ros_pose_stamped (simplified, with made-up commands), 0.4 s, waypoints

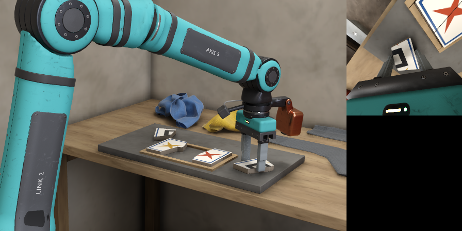R 694 -115 40, 0 0 -100, 40 92 0, 58. Camera -461 -848 532, 73 63 -27, 66 -75 2
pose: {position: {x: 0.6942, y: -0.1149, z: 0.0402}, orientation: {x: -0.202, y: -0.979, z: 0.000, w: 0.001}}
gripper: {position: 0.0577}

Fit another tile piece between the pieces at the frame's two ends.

pose: {position: {x: 0.6913, y: -0.1061, z: 0.0676}, orientation: {x: -0.159, y: -0.987, z: 0.001, w: -0.002}}
gripper: {position: 0.0479}
